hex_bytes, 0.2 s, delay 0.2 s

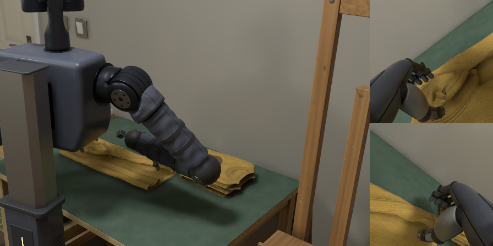R -56 812 1603, 22 94 27, 60 -35 72, 63, tips 15 8 125, 21 86 126, 4 86 126, -12 86 121, -27 87 110. L -364 806 1724, 21 94 26, -55 33 -77, 62, tips 15 -8 124, 21 -85 125, 4 -86 125, -13 -86 122, -27 -87 109. Base. Camera 858, 1 38 93, 100 -3 0

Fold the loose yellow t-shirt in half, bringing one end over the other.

83580A7AA9248088045218008008008008008008008008008008008008008008008177C87F971D7E376A5228008008008008008008008008008008008008027EE801800800800
